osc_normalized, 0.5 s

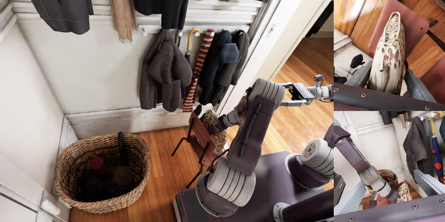R 403 -257 792, 24 96 -17, 97 -24 -4, 110. L 442 -65 496, 33 2 -94, -39 92 -11, 71. Camera -54 459 1309, 62 -24 -75, -24 -96 12

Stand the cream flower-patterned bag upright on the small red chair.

[0.003, 0.004, 0.000, 0.000, 0.000, 0.001, -1.00, 0.023, 0.004, 0.059, 0.028, -0.033, 0.000, -1.00]
